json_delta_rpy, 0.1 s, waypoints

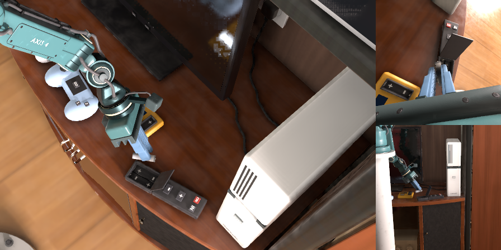R 520 -135 72, 3 -57 -82, -70 -59 39, 12. Camera 297 -433 1008, 32 28 -91, 74 -67 6

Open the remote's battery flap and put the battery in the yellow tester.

{"arm": {"position": {"x": 36.2, "y": 45.9, "z": 14.3}, "rotation": {"roll": 5.7, "pitch": -6.6, "yaw": 32.8}, "grip": 0.09}}
